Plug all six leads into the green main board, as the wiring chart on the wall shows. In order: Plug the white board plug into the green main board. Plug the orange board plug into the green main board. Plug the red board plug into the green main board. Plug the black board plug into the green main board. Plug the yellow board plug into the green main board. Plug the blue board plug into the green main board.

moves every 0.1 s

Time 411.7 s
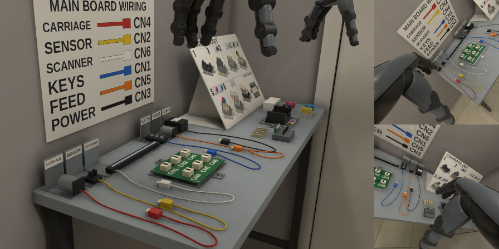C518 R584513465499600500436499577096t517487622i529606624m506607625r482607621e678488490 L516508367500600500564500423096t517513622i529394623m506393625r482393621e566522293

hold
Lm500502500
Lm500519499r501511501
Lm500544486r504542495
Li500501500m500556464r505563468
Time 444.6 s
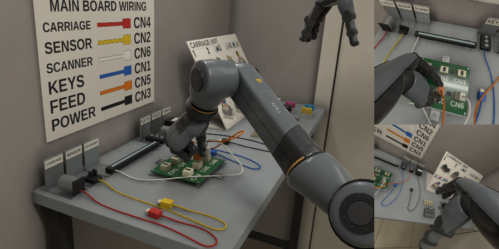C518 R584513465499600500436499577096t517487622i529606624m506607625r482607621e678488490 L509579447538578549589454504001t507468623i524447623m506455563r486457556e567565359

L500506500
L501507500
L501509501
L501511501
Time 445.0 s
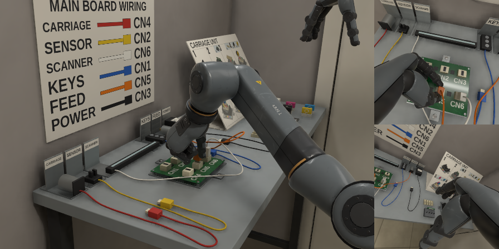C518 R584513465499600501436499577096t517487622i529606624m506607625r482607621e678488490 L509580447538578550589454504001t507469623i524447623m506455563r486457556e567565358

L501513501
L501515502
L501517502t512471490
L498502501500500500500
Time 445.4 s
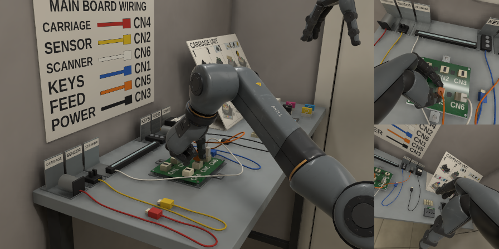C518 R584513465499600501436499577096t517487622i529606624m506607625r482607621e678488490 L509581447538578551589454504001t507470623i524449622m506455563r486457556e568566358

hold
hold
hold
hold
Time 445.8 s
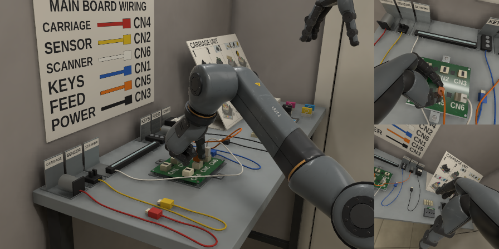C518 R584513465499600500436499577096t517487622i529606624m506607625r482607621e678488490 L509581447538577551589454504001t507469623i524448623m506455563r486457556e568566358

hold
L500498501
L500496501
L499496501
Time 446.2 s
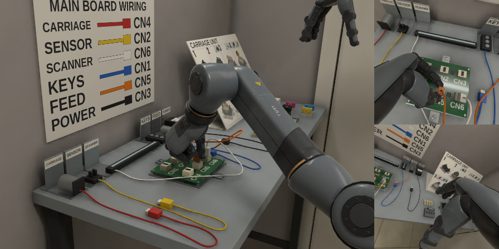C518 R584513465499600500436499577096t517487622i529606624m506607625r482607621e678488490 L509580447538578550589454504001t507469623i524448623m506455563r486457556e567566358

hold
Lt511472490
hold
L500497500
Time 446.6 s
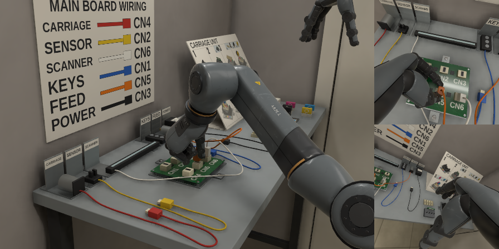C518 R584513465499600500436499577096t517487622i529606624m506607625r482607621e678488490 L509580447538578550589454504001t507469623i524447623m506455563r486457556e567566359

L501498499
L502499498
L502501499
L501503499
